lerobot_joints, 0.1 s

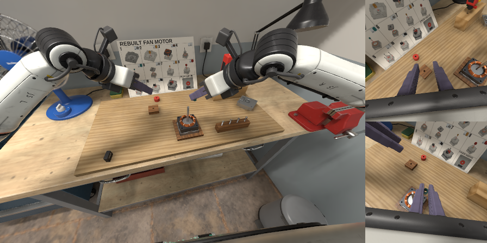R joints 86 51 -70 123 -112 69 40, 521 -103 1074, 60 39 -70, 55 -84 0, 12. L joints 71 36 -53 106 -119 78 26, 592 87 1071, 59 -39 -71, -55 -84 0, 38. Torso joints 359. Base. Camera 150 -10 1329, 69 -9 -72, -12 -99 0
{"right_j1.pos": 85.8, "right_j2.pos": 51.4, "right_j3.pos": -70.4, "right_j4.pos": 122.7, "right_j5.pos": -111.8, "right_j6.pos": 69.2, "right_j7.pos": 40.0, "right_grip.pos": 9, "left_j1.pos": 71.4, "left_j2.pos": 36.4, "left_j3.pos": -52.6, "left_j4.pos": 105.9, "left_j5.pos": -118.9, "left_j6.pos": 78.2, "left_j7.pos": 25.9, "left_grip.pos": 30, "t1.pos": 359.3, "forward.pos": 0.0, "left.pos": 0.0, "turn_left.pos": 0.0}

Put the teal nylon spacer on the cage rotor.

{"right_j1.pos": 87.4, "right_j2.pos": 49.0, "right_j3.pos": -70.1, "right_j4.pos": 124.8, "right_j5.pos": -110.8, "right_j6.pos": 70.8, "right_j7.pos": 41.9, "right_grip.pos": 0, "left_j1.pos": 71.4, "left_j2.pos": 36.4, "left_j3.pos": -52.6, "left_j4.pos": 105.9, "left_j5.pos": -119.0, "left_j6.pos": 78.2, "left_j7.pos": 25.9, "left_grip.pos": 30, "t1.pos": 359.3, "forward.pos": 0.0, "left.pos": 0.0, "turn_left.pos": 0.0}
